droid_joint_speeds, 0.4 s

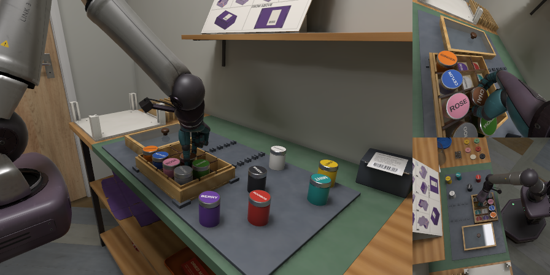R joints -19 31 -43 118 -103 -54 60, 467 -15 74, -3 0 -100, 71 71 -3, 43, tips 15 16 125, 24 75 125, 6 73 125, -10 43 56, -22 42 51. Torso joints 603. Base. Camera 93 -549 394, 59 72 -37, 77 -64 -1

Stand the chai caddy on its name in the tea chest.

[0.00, 0.00, 0.00, 0.00, 0.00, 0.00, 0.00, 0.28, 0.000, -0.033, 0.000, 0.000, 0.036, 0.000, 0.000, 0.039, 0.000, 0.001, -0.003, 0.010, 0.000, -0.003, 0.007, 0.000, 0.000, 0.000, 0.000]
